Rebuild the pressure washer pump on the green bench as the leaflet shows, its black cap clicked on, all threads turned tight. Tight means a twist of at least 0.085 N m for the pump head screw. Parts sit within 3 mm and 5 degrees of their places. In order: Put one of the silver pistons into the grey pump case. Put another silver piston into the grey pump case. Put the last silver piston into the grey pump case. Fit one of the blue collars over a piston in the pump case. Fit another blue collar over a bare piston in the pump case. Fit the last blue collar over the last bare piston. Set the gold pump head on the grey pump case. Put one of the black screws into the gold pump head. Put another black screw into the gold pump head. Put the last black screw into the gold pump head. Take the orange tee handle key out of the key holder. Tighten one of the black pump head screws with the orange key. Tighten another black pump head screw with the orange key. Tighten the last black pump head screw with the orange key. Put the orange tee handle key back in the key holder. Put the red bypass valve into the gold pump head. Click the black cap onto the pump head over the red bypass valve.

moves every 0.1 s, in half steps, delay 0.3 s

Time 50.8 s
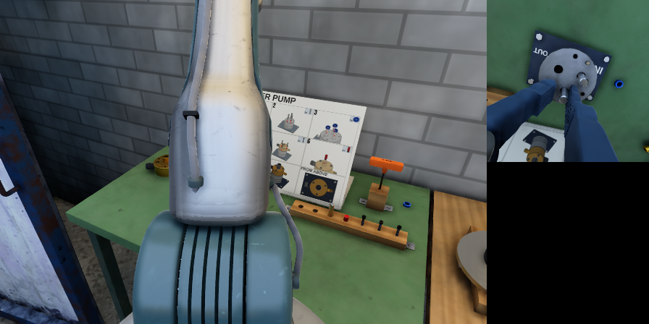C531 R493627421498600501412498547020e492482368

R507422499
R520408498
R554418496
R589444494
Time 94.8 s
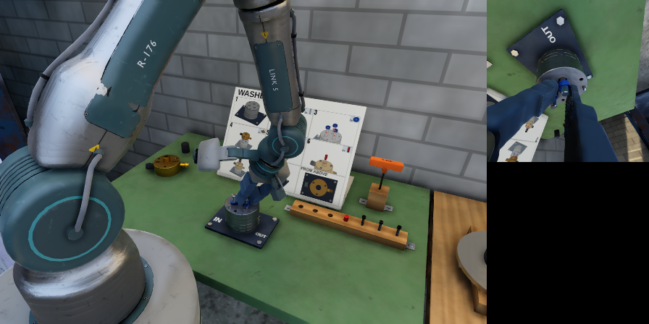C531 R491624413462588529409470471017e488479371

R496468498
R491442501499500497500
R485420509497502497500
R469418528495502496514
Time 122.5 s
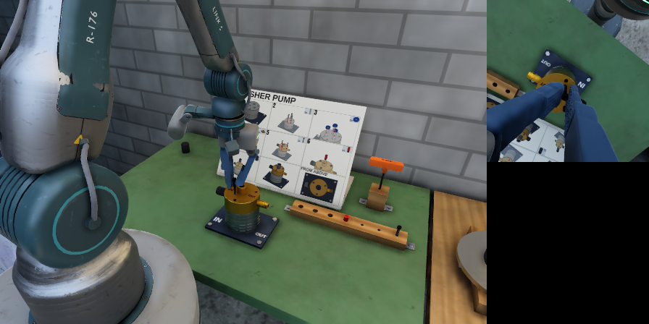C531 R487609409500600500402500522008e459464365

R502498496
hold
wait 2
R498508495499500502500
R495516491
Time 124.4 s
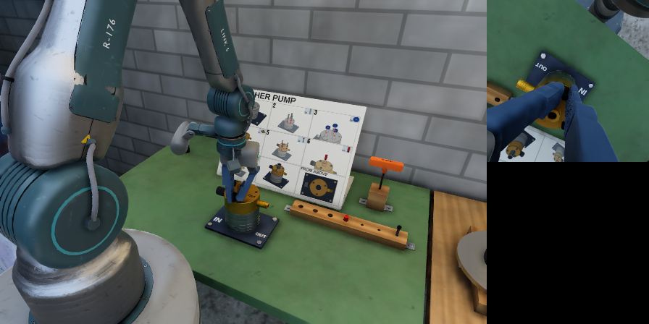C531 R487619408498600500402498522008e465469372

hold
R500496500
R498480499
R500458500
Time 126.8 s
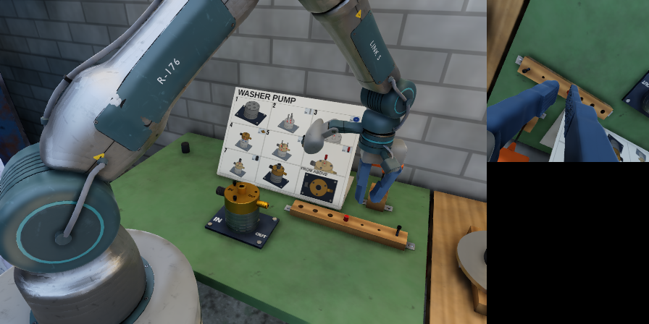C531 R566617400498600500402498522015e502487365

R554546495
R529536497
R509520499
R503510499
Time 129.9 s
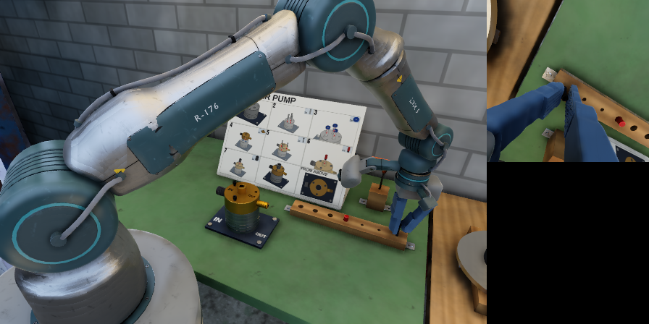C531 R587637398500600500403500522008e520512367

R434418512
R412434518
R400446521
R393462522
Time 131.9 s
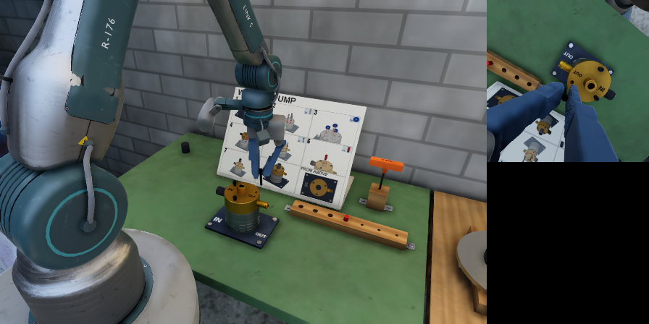C531 R502608416501600499403501522008e467468369

R498498499
hold
hold
hold
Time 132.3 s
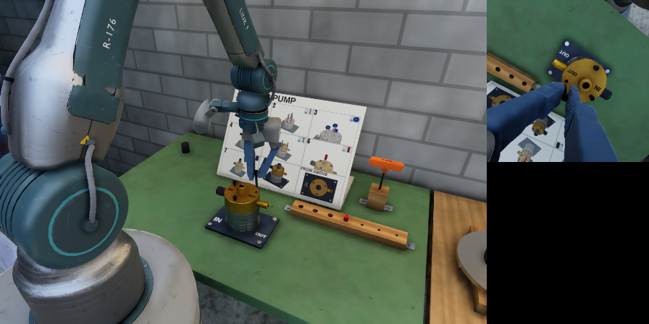C531 R500609417500600500403500522008e466468370

hold
hold
R501498498
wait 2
R499498497
hold
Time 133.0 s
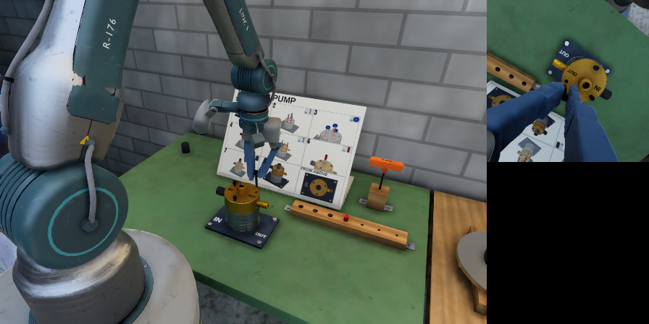C531 R500609417500600500403500522008e466468370

hold
R496504494501500503500
R495512491504500506500
R495516491
R498516495501500503500
R497520497
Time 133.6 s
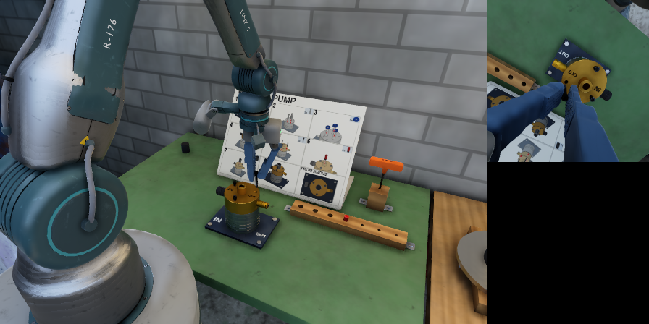C531 R500610416499600500403499522008e467469370

R498526499
R498528499
R498524499
R499516497
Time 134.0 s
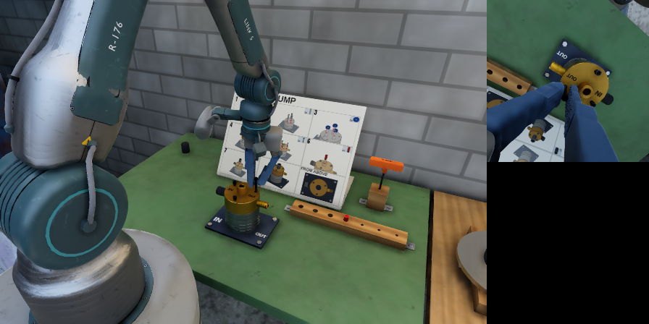C531 R500614416497600501403497522008e469470371

R499508497
hold
R498498499
hold
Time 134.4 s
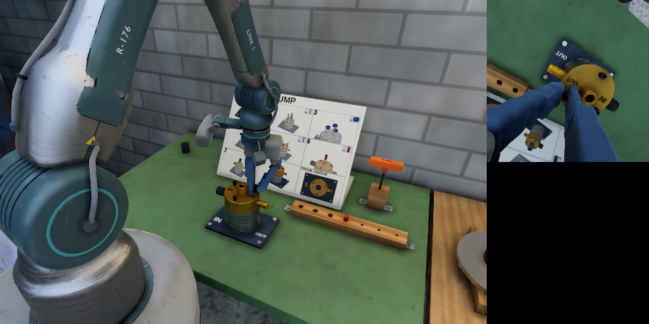C531 R500619416497600501403497522008e472473375

hold
R498498499500500500508
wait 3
R499486497
R496466498
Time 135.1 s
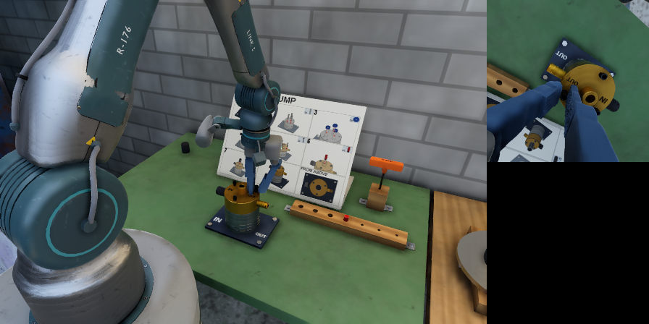C531 R500619416497600501403496522017e472473375

R506442500500496500500
R525424502500490500500
R556426506500482500518
R585444510500474500500
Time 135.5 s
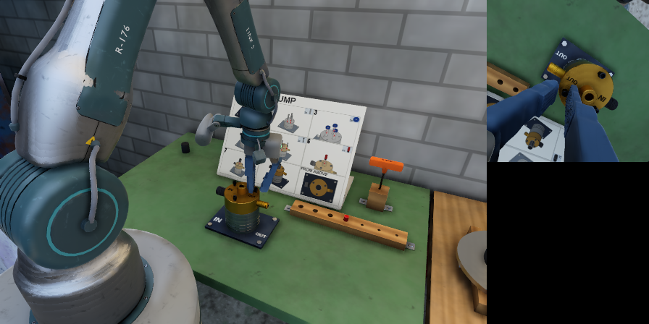C531 R500617416497600501403496522016e471472373

R603464513498466499500
R608478513499462497500
R601482512499460497500
R594486509499460497500
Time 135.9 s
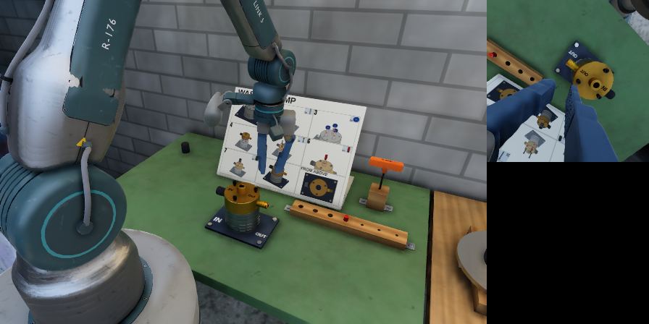C531 R509603417496600501401496511030e470468367

R588488508499460497500
R582492511502460496500
R578492511502458496500
R577494508502458496500
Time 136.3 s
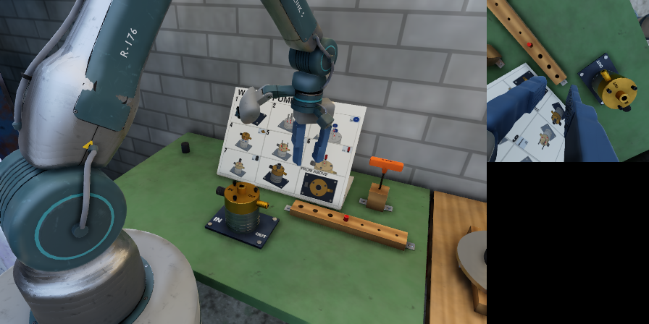C531 R530600420496600500401496483034e480474369

R577494508499460497500
R579496509499460497500
R582496511501460498500
R586498512502460496500
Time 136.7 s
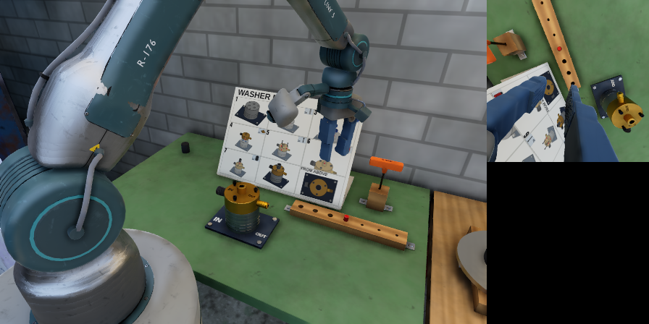C531 R547599422497600500410498456034e488480371

R595498512502460496500
R600502514502460496500
R606508512501464498500
R605516514501468498500
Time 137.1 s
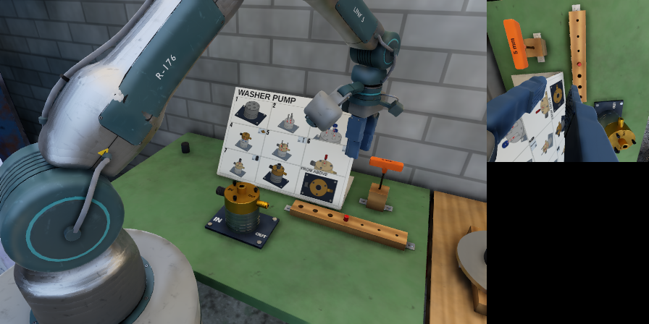C531 R564599424498600499426498432034e498489374

R587524510502474496500
R553528507502484496500
R523522503502492496500
R506510502
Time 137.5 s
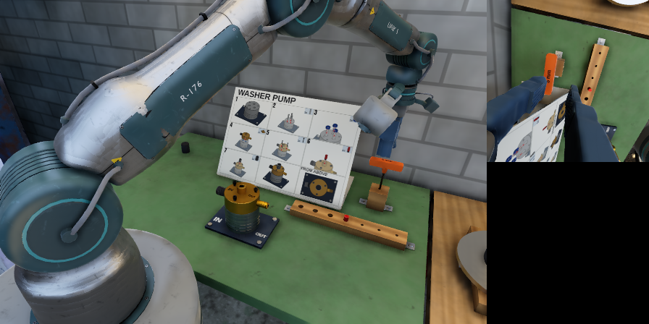C531 R586601427498600499446499416034e511506377

R500502500
hold
hold
hold
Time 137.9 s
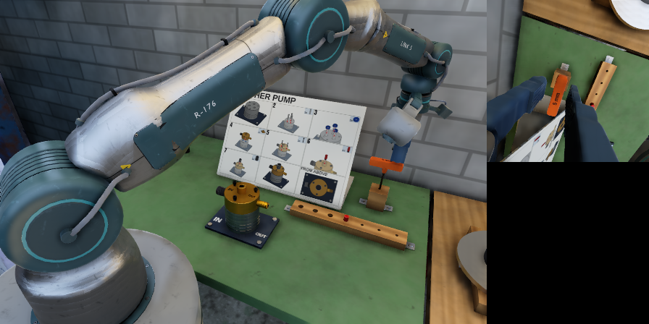C531 R593606428499600500453500411034e516516378

hold
hold
R496496500
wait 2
R496496498
hold
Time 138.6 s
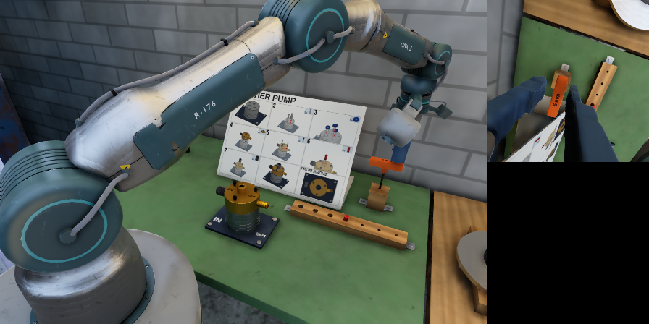C531 R594606428500600500453500412034e516516378

hold
R496516498
R498534499
R497546501
R499538502500498500500
R497524501
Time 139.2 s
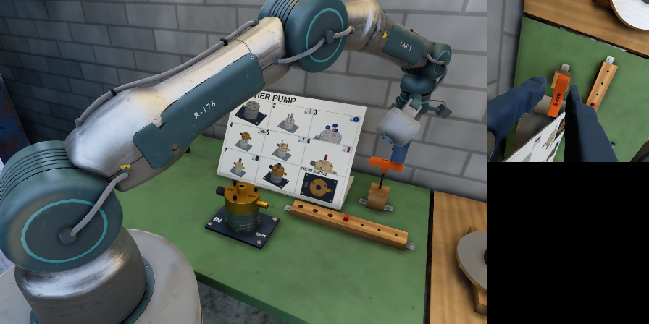C531 R593606429500600500453500412034e516516378

hold
hold
R496496498500500500466
hold
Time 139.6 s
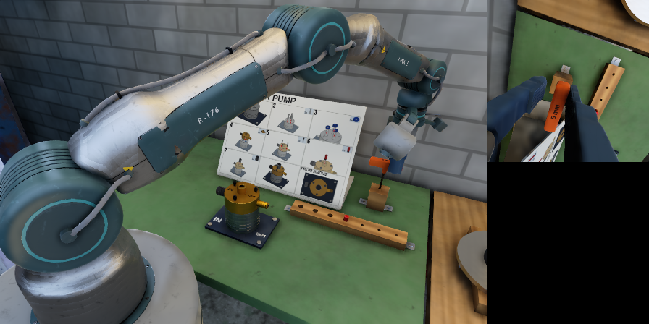C531 R594615429499600500454500411034e517521379

hold
hold
hold
hold
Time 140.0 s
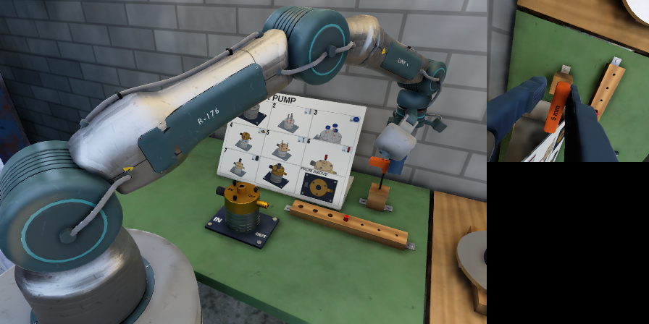C531 R594615429499600500454500411030e517521380

R496492498
R496476498
R496454498
R496430498
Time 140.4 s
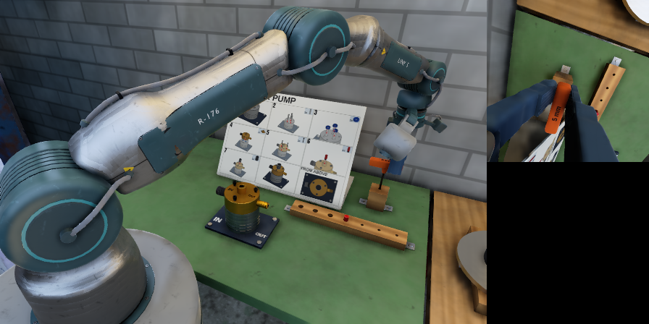C531 R594615429499600500454500411019e517521380

R494412498
R491400496500498500500
R479400493500494500500
R453412489500486500500
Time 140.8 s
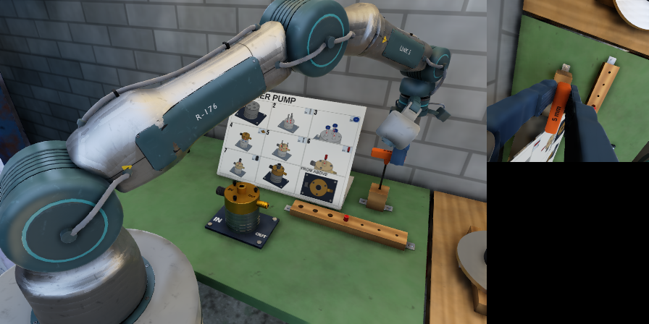C531 R594606429500600500454500411019e516518379

R424426485500480500500
R402442481500474500500
R393456477500472500500
R389470475499468502500
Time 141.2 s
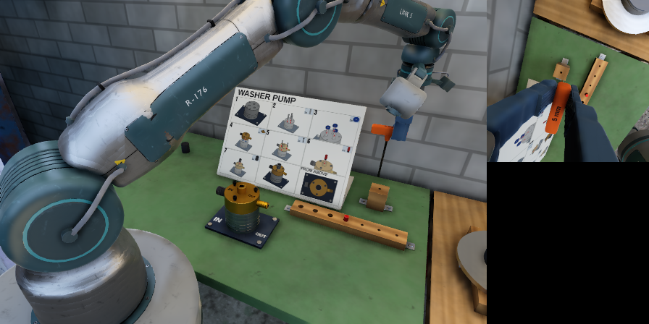C531 R588588428500600500460500408019e511506376

R388478477497466501500
R388484477497462501500
R390488478499460502500
R393490477499460502500
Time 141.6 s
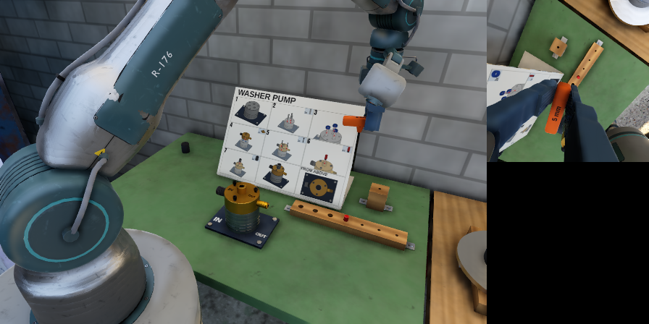C531 R567580423500600501479501402019e496485370

R395492477499462502500
R392494479499462502500
R390496478499460502500
R388498477500462500500
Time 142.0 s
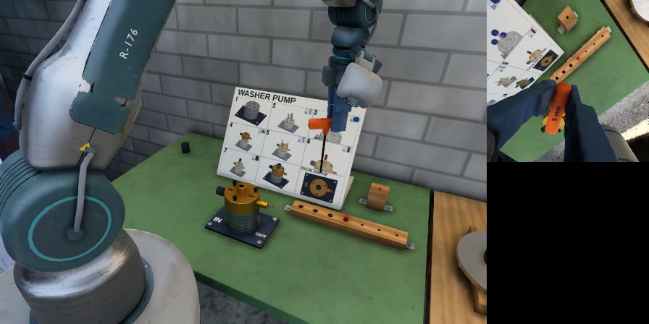C531 R546578419500600500507500400019e481472364

R388500477500464500500
R386502476499468502500
R388506477499472502500
R392510479499476502500
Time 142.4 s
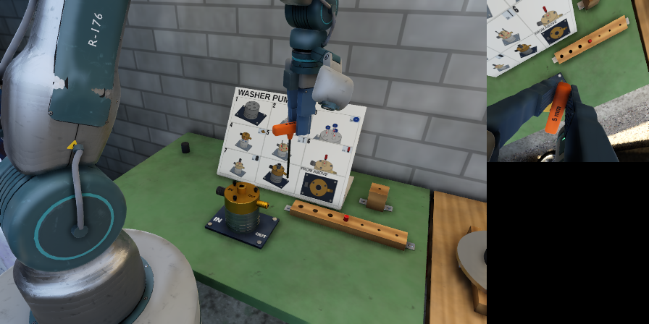C531 R524578415501600500533500406019e468464358

R400516480499480502500
R426520484499486502500
R456520490501492503500
R481514494501496503500
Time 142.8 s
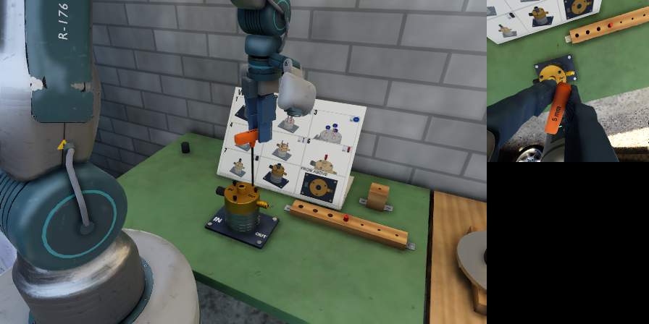C531 R502580410501600500551499414019e455459351

R493506497
hold
hold
hold
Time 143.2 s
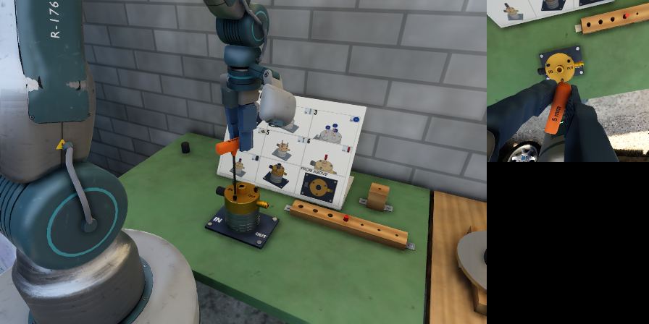C531 R494584409500600500555500417019e452458349

hold
hold
R501498498
hold
hold
R499498497
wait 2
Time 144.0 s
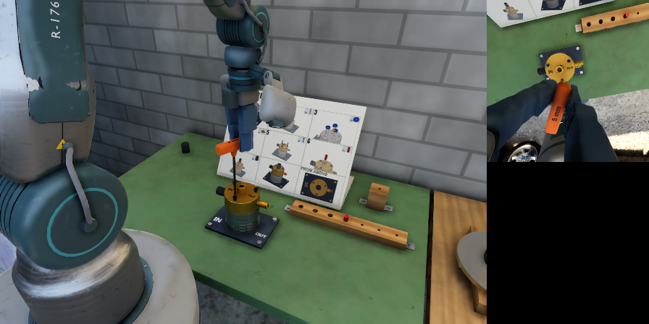C531 R495584409499600500555500417019e452458349

R497502497
R495506496
R495506496
R496504498
R499504497498502499500
R499506497498506499500
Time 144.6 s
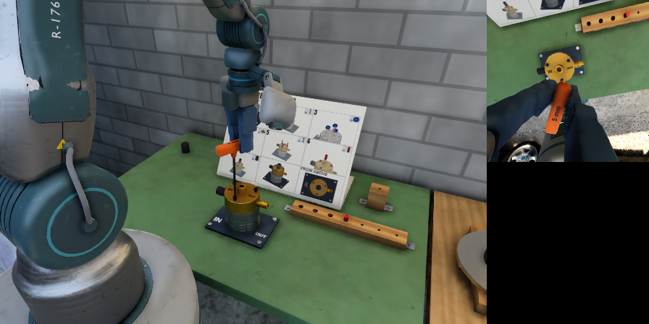C531 R494585408499600500555500417019e452458349

R499504493500520500500
R499502487500540500500
R496502479500576500500
R492502473498606499500
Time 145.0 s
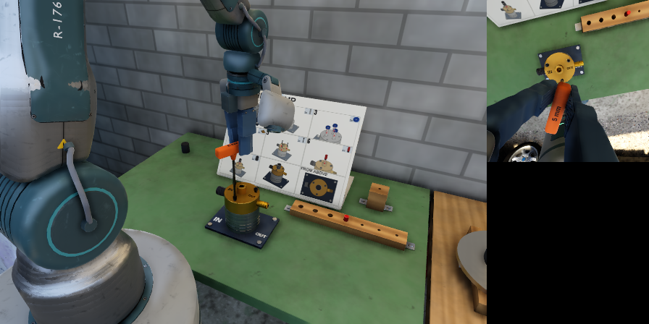C531 R494586408500600500554500416019e453458350

R486502472497624501500
R482502475499626502500
R476502479499626502500
R472502484499626502500
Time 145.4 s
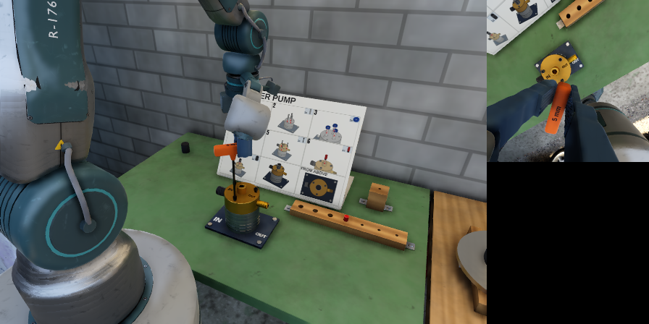C531 R494586405500600501510501400018e451458348

R470502489499626502500
R469502496500626504500
R471502503500626504500
R470502509501626503500
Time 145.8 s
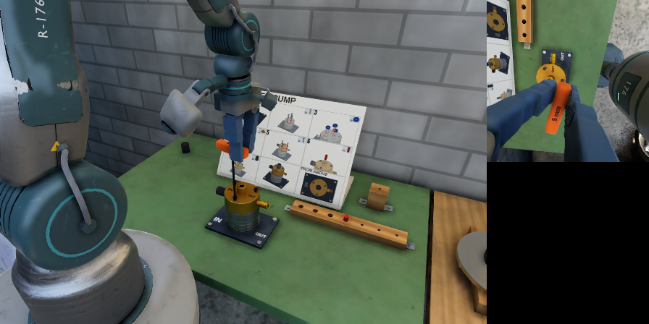C531 R490586401501600500430501429018e448457344

R474502515501626503500
R476502520504626502500
R484502524504628502500
R488502528504626502500
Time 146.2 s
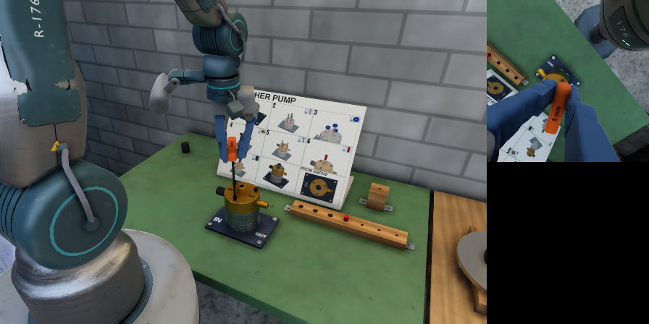C531 R484586402501600499400501509018e447456344

R497502529506626502500
R503502529504626500500
R511502526504626500500
R516502524505626498500
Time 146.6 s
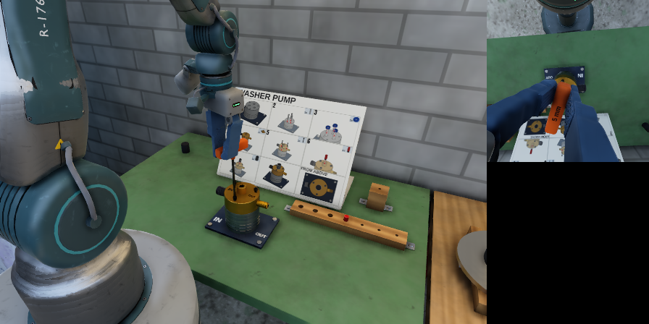C531 R481586406500600498443502582018e447457346

R520502519503628497500
R524502515503628497500
R529502508502626496500
R530502502502626496500
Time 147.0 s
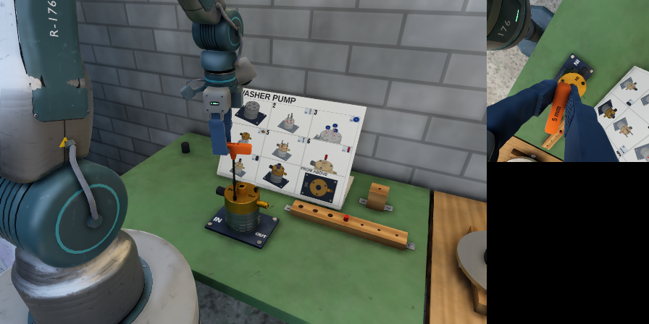C531 R483586412499600499527502596018e449458350

R530502495502626496500
R528502490500622496500
R522502488499602497500
R515502489499576497500
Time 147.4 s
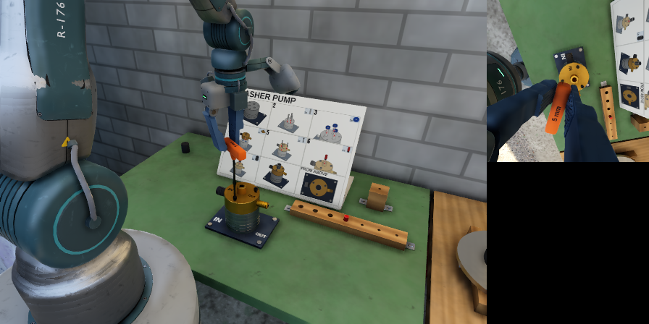C531 R488586414498600500591502541018e452459353

R506494492499540497500
R502488496499510497500
R496484498499484497500
R494486500499466497500
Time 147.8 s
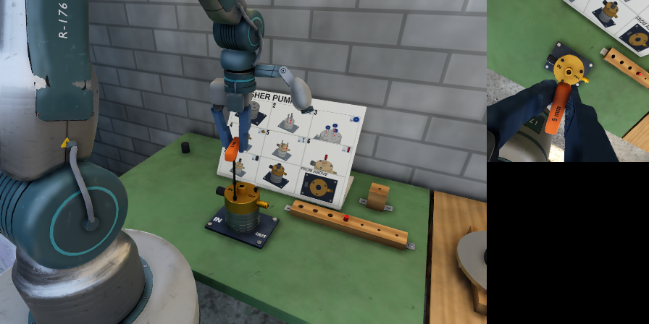C531 R492586413499600500596501471018e453459353

R485492505501434498500
R479496509500402500500
R474498506500386500500
R473498502500384500500
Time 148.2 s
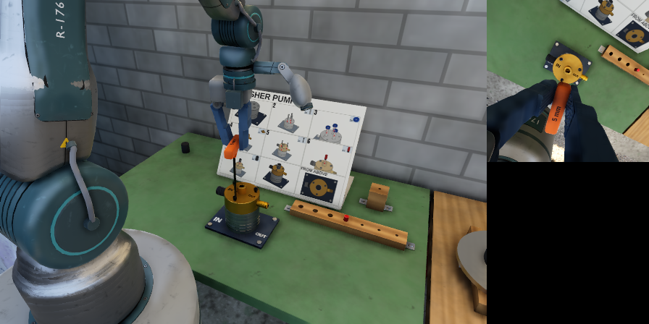C531 R492584412500600500597500476018e452458351

R472498495502382501500
R474498489500382500500
R476498485500382500500
R479498483500382500500
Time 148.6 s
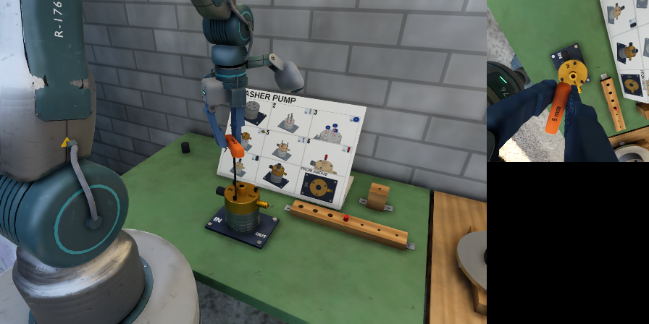C531 R487584414500600500588500547018e450458351

R482498475499382502500
R487498473499382502500
R493498471500382500500
R499498471500382500500
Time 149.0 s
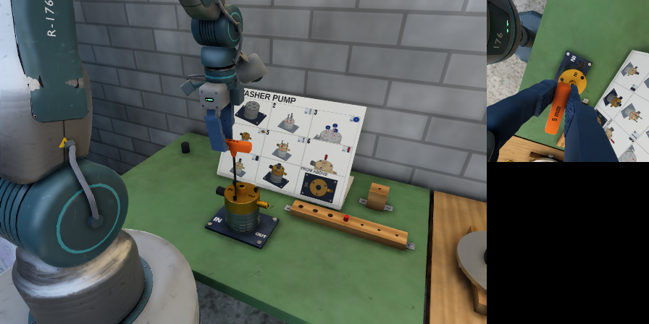C531 R483584412501600500525500597018e448457348

R505498472500384500500
R511498474498384499500
R514498478498382499500
R517498479498380499500
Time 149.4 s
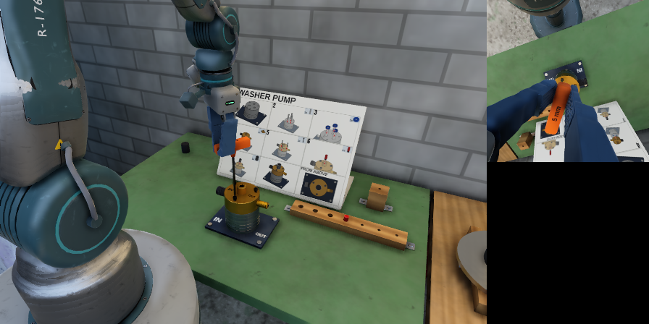C531 R481584406500600500446500584018e446456344

R522498483498382499500
R524498489498382499500
R526498496498382499500
R526498500500382500500
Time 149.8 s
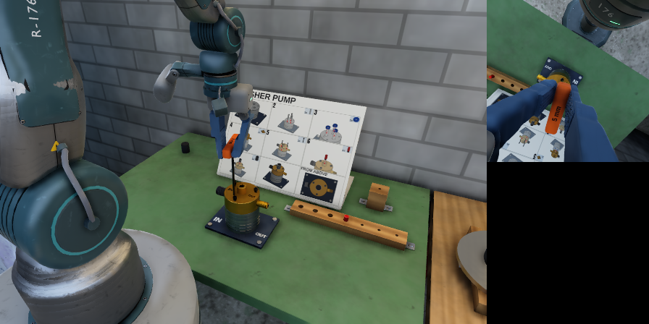C531 R484584402500600500402500518018e446456342

R526498506500382500500
R524498510501382498500
R520498515499380497500
R514496519501386498500
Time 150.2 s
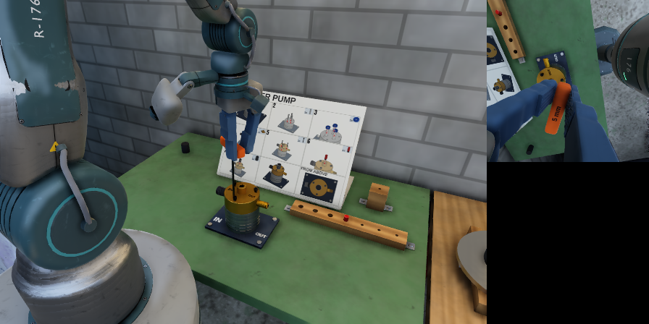C531 R489585401499600500420499440018e448456344

R508496516501406498500
R505498513501434498500
R501498507501462498500
hold
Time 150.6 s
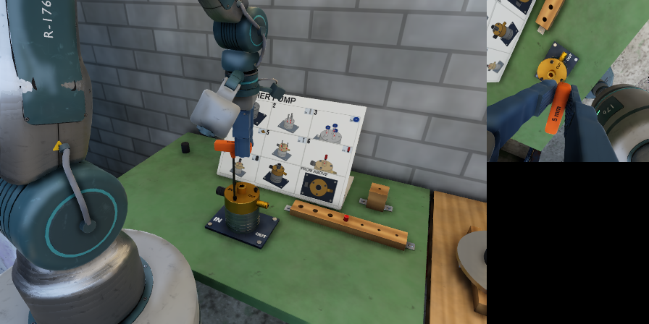C531 R494585404499600499490499401018e451457347

hold
R497498497500500500500
R499498497500498500500
hold
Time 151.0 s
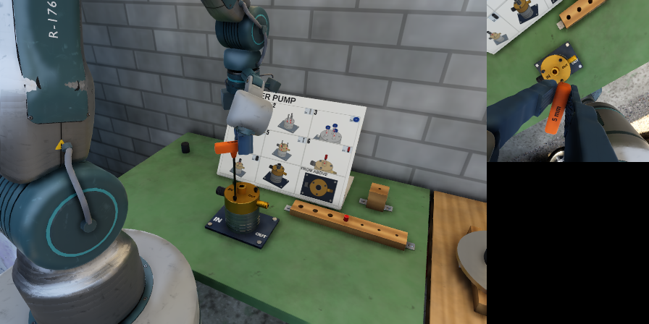C531 R495585406500600500522500402018e451458348

hold
R496498500
R495500502
R496504500
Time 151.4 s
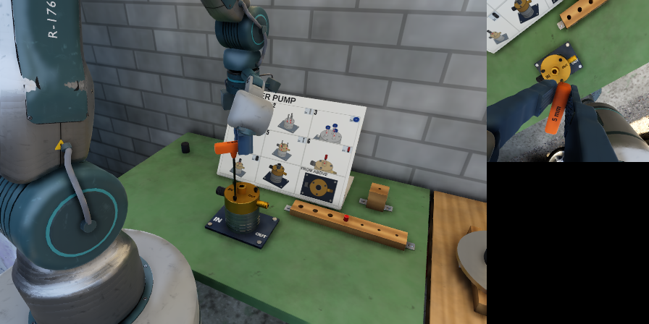C531 R495585406500600500523500403018e451458348

R498504499
R499504497500502500500
R499504497500506500500
R497504492500522500500
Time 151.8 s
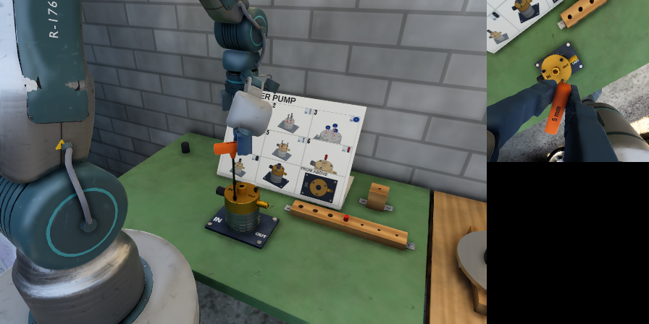C531 R494585407500600500523500403018e452458348

R495500487500540500500
R491500481500572500500
R484500476499598502500
R480500476499614502500
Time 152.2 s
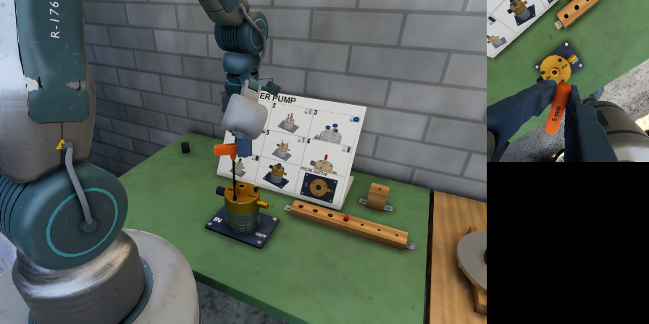C531 R494586406500600500513500401018e452458349

R475500481499616502500
R471500486498616504500
R471500492500616504500
R470500498502616505500
